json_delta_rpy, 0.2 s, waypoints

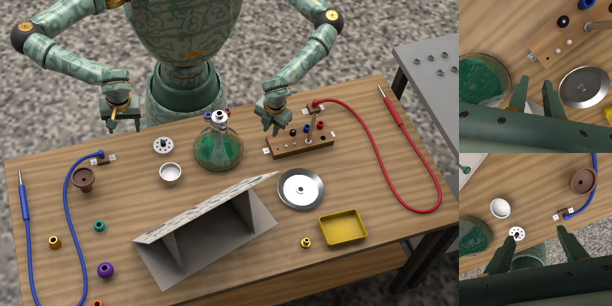R 463 -301 254, 1 0 -100, -22 -98 0, 68. L 524 150 143, -1 1 -100, 80 60 0, 24. Base. Camera 1534 -367 1719, -51 19 -84, 31 95 3

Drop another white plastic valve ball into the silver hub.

{"right": {"position": {"x": 0.0, "y": 0.3, "z": 0.0}, "rotation": {"roll": -0.4, "pitch": 0.1, "yaw": 0.4}}, "left": {"position": {"x": 6.7, "y": 61.8, "z": -73.3}, "rotation": {"roll": 0.1, "pitch": -0.3, "yaw": -4.4}}, "base": {"forward": 0.0, "left": 0.2, "turn_left": 0.0}}
